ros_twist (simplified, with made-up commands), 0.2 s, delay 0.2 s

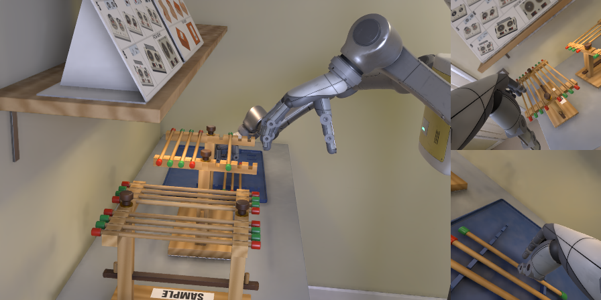R 699 -512 55, 1 0 -100, 100 3 1, 4, tips 16 36 134, 17 65 136, 7 47 80, -11 43 71. L 519 430 461, 0 0 -100, -100 0 0, 104, tips 9 10 133, 25 -112 135, 6 -113 135, -11 -113 131. Base. Camera 615 1404 755, 4 -95 -31, -100 -7 6

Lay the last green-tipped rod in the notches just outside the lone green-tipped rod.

right_twist: {linear: {x: 0.000, y: 0.006, z: 0.000}, angular: {x: 0.00, y: 0.00, z: 0.00}}
right_gripper: {position: 0.005}
right_thumb: {thumb_x: 0.000, thumb_y: 0.000, thumb_z: 0.000}
right_index: {index_x: 0.000, index_y: 0.000, index_z: 0.000}
right_middle: {middle_x: 0.000, middle_y: 0.000, middle_z: 0.000}
right_ring: {ring_x: 0.000, ring_y: 0.000, ring_z: 0.000}
left_twist: {linear: {x: 0.000, y: 0.000, z: 0.000}, angular: {x: 0.00, y: 0.00, z: 0.00}}
left_gripper: {position: 0.104}
left_thumb: {thumb_x: 0.000, thumb_y: 0.000, thumb_z: 0.000}
left_index: {index_x: 0.000, index_y: 0.000, index_z: 0.000}
left_middle: {middle_x: 0.000, middle_y: 0.000, middle_z: 0.000}
left_ring: {ring_x: 0.000, ring_y: 0.000, ring_z: 0.000}
cmd_vel: {linear: {x: 0.000, y: 0.000}, angular: {z: 0.00}}
